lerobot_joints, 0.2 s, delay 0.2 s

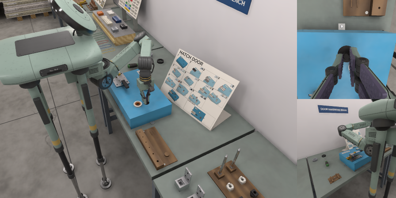R joints -19 110 62 131 57 96 -29, 407 -248 160, 0 -1 -100, -100 -1 0, 11. Torso joints 609. Base. Camera -20 -1132 1042, 33 67 -67, 89 -45 0
{"j1.pos": -19.0, "j2.pos": 109.6, "j3.pos": 61.8, "j4.pos": 130.7, "j5.pos": 57.2, "j6.pos": 96.4, "j7.pos": -29.0, "grip.pos": 9, "t1.pos": 608.7, "forward.pos": 0.0, "left.pos": 0.0, "turn_left.pos": 0.0}

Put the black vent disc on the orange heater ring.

{"j1.pos": -18.9, "j2.pos": 109.7, "j3.pos": 61.9, "j4.pos": 130.6, "j5.pos": 57.2, "j6.pos": 96.4, "j7.pos": -29.0, "grip.pos": 6, "t1.pos": 608.7, "forward.pos": -33.6, "left.pos": 48.3, "turn_left.pos": -0.2}
